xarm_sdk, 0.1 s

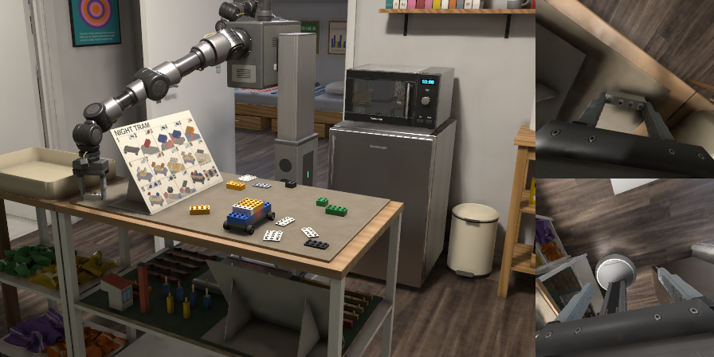R 404 -215 351, 0 0 -100, 0 -100 0, 110. L 231 866 30, 0 0 -100, 93 37 0, 63. Base. Camera -1182 2128 637, 47 -83 -29, -87 -50 0
right.set_servo_cartesian([403.9, -214.9, 351.4, 180.0, 0.0, -0.1])
right.set_gripper_position(850)
left.set_servo_cartesian([230.7, 866.3, 30.4, -179.8, 0.2, 112.0])
left.set_gripper_position(484)
base.move(0.0, 0.0, 0.0)

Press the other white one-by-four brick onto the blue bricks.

right.set_servo_cartesian([404.0, -215.2, 351.4, 180.0, 0.0, -0.1])
left.set_servo_cartesian([234.9, 860.8, 47.1, -180.8, 0.6, 114.5])
left.set_gripper_position(407)
base.move(0.2, 0.0, 0.0)
